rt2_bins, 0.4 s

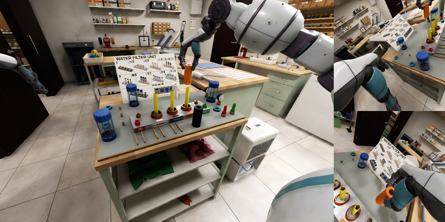R 681 -593 246, 1 -1 -100, 100 2 1, 32, tips 21 33 153, 33 84 155, 8 86 154. L 797 49 226, 0 -1 -100, -65 76 -1, 119, tips 21 14 152, 30 -130 154, 6 -130 154. Camera 245 -59 393, 64 -56 -52, -66 -75 0

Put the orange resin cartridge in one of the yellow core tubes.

0 92 165 155 128 128 128 218 128 128 128 128 128 128 128 128 128 128 128 128 128 128 128 0 128 128 128 128 128 128 128 128 128
